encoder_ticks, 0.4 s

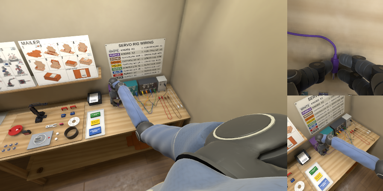R joints 34 2 7 61 -22 -95 -58, 933 -290 23, 0 1 -100, 29 96 1, 9, tips 0 -16 177, 15 16 178, -15 15 178. Torso joints 926. Base. Head -34 45. Camera 126 -50 944, 59 -39 -71, -55 -83 0
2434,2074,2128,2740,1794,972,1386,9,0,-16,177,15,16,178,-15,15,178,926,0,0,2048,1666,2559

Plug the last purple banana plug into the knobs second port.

2433,2071,2129,2742,1740,971,1329,0,0,-11,175,15,12,177,-15,12,176,926,0,0,2048,1667,2559
